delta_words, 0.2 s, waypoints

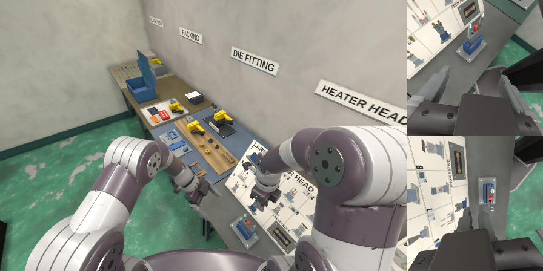R 211 597 268, 11 99 -10, -73 1 -68, 16. L 36 661 293, 63 72 -30, -43 0 -90, 94. Base. Camera 813, 0 69 73, 100 0 0

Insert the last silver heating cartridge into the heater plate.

R right 65 up 54 away 52 tipaway 3 ccw 12 tipright 3 open 3 L right 1 B500500500
